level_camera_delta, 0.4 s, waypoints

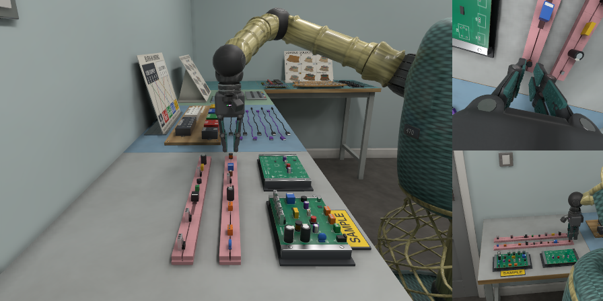R 9 272 864, 0 100 0, -100 0 1, 18. Camera 327, 0 32 95, 100 1 0

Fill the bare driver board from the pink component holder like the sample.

R500503500500500500500
